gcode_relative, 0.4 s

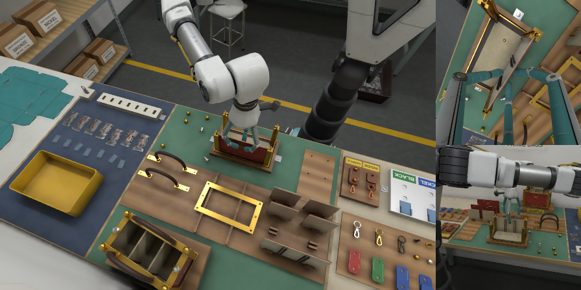R 408 -224 97, -2 1 -100, 99 16 -2, 22, tips 0 -18 200, 15 9 200, -15 9 200. Base. Camera 773 -84 740, -44 -28 -86, -49 87 -4

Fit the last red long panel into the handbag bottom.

G91 G1 X5.7 Y6.5 Z35.9 A-0.5 B0.2 C-4.3 S22.1
